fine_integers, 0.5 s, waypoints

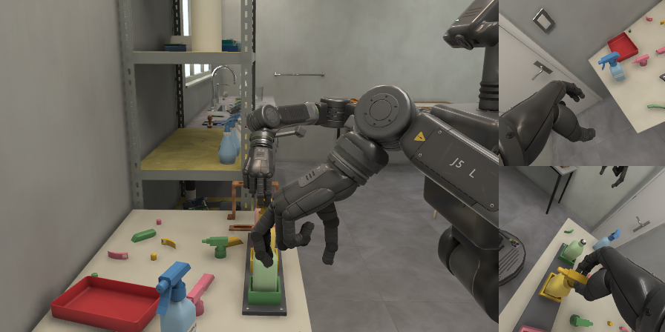R 469 -156 197, 1 0 -100, 8 100 0, 13, tips 15 32 124, 24 59 125, 6 61 125, -10 40 61, -21 39 56. L 429 328 293, 0 0 -100, -100 0 0, 68, tips 15 -5 124, 24 -88 125, 6 -89 125, -10 -40 66, -22 -39 59. Base. Camera 485 856 564, 2 -96 -26, -100 -2 0
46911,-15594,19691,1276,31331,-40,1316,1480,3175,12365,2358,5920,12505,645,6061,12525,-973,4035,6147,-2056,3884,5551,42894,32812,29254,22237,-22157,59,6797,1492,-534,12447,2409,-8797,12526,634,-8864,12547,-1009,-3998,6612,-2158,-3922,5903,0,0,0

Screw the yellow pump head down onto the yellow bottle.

46852,-15622,19637,13622,28173,41,31,1686,4647,11856,2244,5165,12290,601,5156,12208,-963,4121,5732,-2071,3937,5251,42914,32895,29215,22246,-22163,57,6912,1489,-562,12448,2407,-8814,12526,632,-8881,12549,-1014,-3973,6561,-2137,-3921,5904,13,52,-8
